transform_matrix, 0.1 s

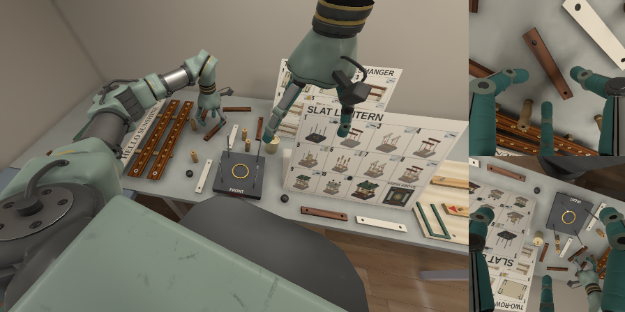R 382 23 1144, 0 0 -100, 0 100 0, 142, tips 0 -82 147, 71 41 147, -71 41 147. L 566 354 857, 0 0 -100, -17 -99 0, 61, tips 0 43 147, 31 -18 146, -32 -18 146. Base. Head 24 54. Camera 93 32 1376, 53 24 -81, 41 -91 0
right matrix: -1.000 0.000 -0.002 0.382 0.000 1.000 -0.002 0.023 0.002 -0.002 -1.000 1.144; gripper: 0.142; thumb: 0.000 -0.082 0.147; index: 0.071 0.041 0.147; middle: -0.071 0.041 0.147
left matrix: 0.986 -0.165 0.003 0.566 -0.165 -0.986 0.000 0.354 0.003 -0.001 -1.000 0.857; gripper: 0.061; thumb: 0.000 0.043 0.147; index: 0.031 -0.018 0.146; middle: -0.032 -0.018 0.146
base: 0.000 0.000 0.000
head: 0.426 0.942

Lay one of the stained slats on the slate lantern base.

right matrix: -1.000 0.001 -0.001 0.382 0.001 1.000 0.000 0.023 0.001 0.000 -1.000 1.144
left matrix: 0.986 -0.165 0.003 0.567 -0.165 -0.986 -0.004 0.353 0.003 0.003 -1.000 0.856; gripper: 0.053; thumb: 0.000 0.038 0.146; index: 0.028 -0.016 0.146; middle: -0.028 -0.016 0.146
